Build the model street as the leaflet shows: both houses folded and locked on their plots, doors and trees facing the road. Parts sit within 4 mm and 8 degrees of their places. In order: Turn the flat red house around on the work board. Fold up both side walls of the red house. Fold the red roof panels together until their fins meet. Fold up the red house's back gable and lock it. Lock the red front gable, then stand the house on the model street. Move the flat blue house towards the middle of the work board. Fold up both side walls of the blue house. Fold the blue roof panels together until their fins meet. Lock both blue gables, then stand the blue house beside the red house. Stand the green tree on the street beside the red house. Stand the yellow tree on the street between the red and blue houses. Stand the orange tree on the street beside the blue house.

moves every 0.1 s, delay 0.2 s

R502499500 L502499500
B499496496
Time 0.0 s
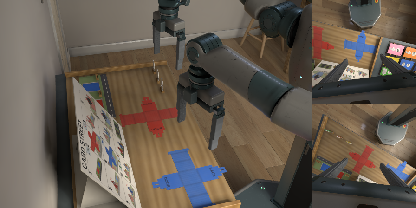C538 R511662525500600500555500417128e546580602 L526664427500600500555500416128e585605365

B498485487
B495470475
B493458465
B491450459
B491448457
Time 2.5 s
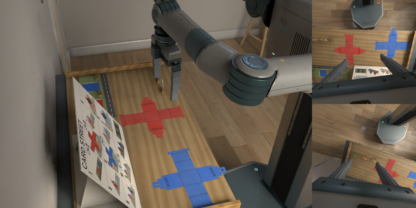C538 R511660586497600500537501407083e563582654 L507665486500600509539508408128e553609409

R506488514493499504500e533503515 L508519513541493502500
R507493510490497503500e536501514 L510521511545490502500
R509498503486494503500e537507515 L512521508546488502500
R508504493481491503500e533514515 L516521506546486502500
R507508484476487502500 L518519506545484502500
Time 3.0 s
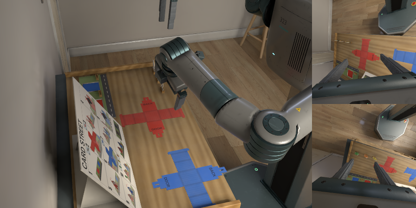C538 R513656591492599490538494408080e574584660 L510673491496582557546552428128e563632391

R503512471472483503500 L521518508543483501500
R500515460470479504500 L523516510542482500500e576577488
R495516446469476506500 L523513512542480498500e574568497
R493518435470474507500 L522510514542477497500e571562505
R491518426473473508500 L518506515540475495500e566565520
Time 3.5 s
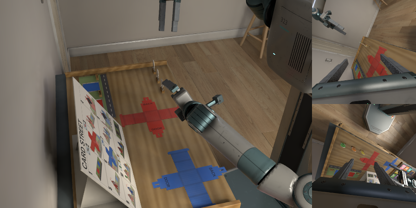C538 R514660581493588452558465427080e585592665 L518681494477532592557581486128e593672378

R492519421478472508500 L513503515537473493500
R494519419485471508500 L506501514533474491500
R497521420492471508500 L501500511529475490500
R500524423500472509500 L496500508524476489500
R502527426507472509500e418562434 L494501506520478488500e502517522
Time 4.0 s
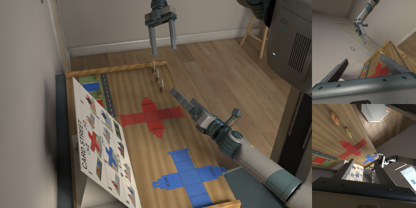C538 R509669549511567427584455472080e563615662 L524683500444487582558565549128e620698384

R503530431515472511500 L492504506517478485500
R501532437522472514500 L491510507516477481500
R497532445528475518500 L492516511515476475500
R491530452532478521500e434504395 L496523516513476468500
R485527461532482524500e446490400 L503528523510479463500
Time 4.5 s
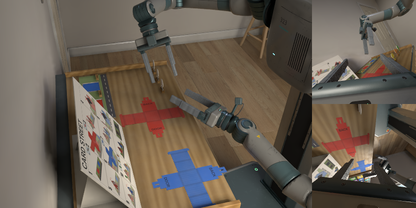C538 R508683517528583453596471506080e521643626 L520686504415486550544530584128e621708399

R481524468530486525500 L512531530506483460500
R481524477524490522500 L519530532502489463500
R485526484518494517500 L522526530500493468500
R490528491511497511500 L518521521499497477500
R495529495 L512515513499499486500
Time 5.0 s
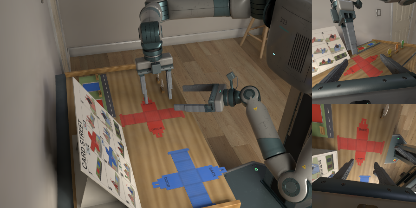C538 R500695504505600495598496520080e504640591 L524698516409530529532503595128e610715425

R499525498501499503500 L507510505499500493500
R501519499
R502511500 L502501500
R502505500
hold
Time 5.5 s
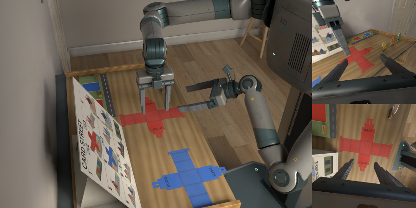C538 R499705503500600500598500521080e504644587 L527703519414542528531500595128e608716430

hold
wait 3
R503498499 L502498499
hold
hold
L502499499
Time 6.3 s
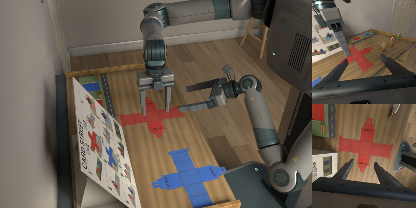C538 R499705503500600500598500521080e504644588 L527702519414542528531500595128e608716430

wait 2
R501500499500500500490
R501508499
R500519499
R500532499501500500500
R500539500
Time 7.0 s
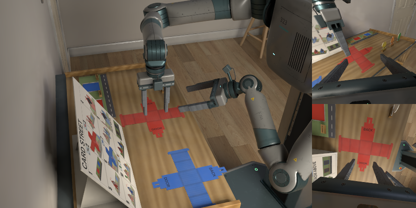C538 R499707503500600499598500521070e504646587 L527702519414542528531500595128e608716430

R500535499
R501526500
R501515499
R502508499
R502503499
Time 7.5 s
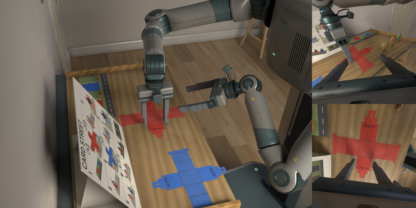C538 R499720503501600500598499521070e506652587 L527702519414542528531500595128e608716430

R502502499500500500495
hold
hold
hold
R501502500500500500495
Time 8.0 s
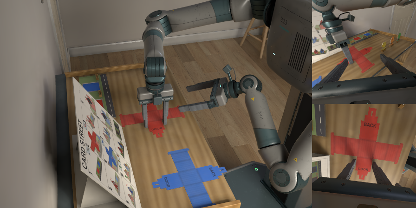C538 R499722503500600500598500521065e506653587 L527702519414542528531500595128e608716430

hold
R501502500501500500500 L501500500
R502502500506500502500 L501504500
R502501500511500503500 L501510500
L501519499
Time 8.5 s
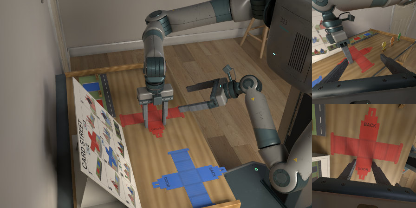C538 R499722503500600500598500521061e506653586 L527702519414542528531500595128e608716430

L501526499
R501502501497501499500 L501525500
R501503502491500498500 L501520500
R501503502491500498500 L501512500
R501501501
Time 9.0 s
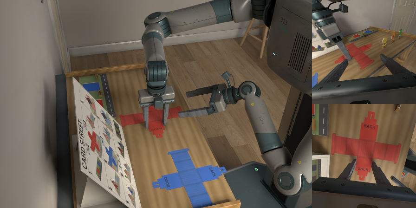C538 R499721502498600508598500521061e504652581 L527710519414542528531500595128e612717428

R501496500e499495504
R502488499500502500500
R504472500500509500500
R507458501500518500500
R510447502500530500500
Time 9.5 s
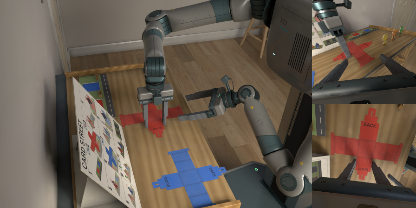C538 R499721503500600500598500520061e505652587 L527714519414542528531500595128e613718427

R513443502500540500500
R515442503500548500500
R516443505500551500500e493465501
R515451513501553500500e495464509
R513462522501553499500e499470518
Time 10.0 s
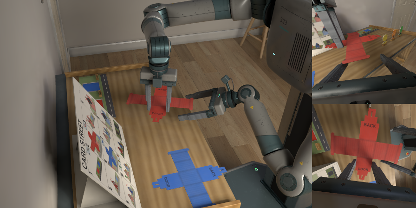C538 R502700503500600500597500476061e503644587 L527714519414542528531500595128e613718427

R509482532500553499500e506488530
R504501538500553499500e511501539
R498521538500553500500e514512540
R493535533500553500500e515518535
R490544528501551500500
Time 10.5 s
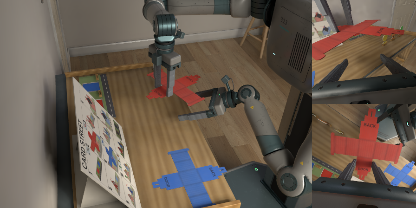C538 R507688515500600500546500411061e506635600 L527714519414542528531500595128e614717427

R489544523500548500500 L501498499501499500500
R491537518500539500500
R493526513500528500500
R497514507500515500500 L501499500500500500500
R499505502
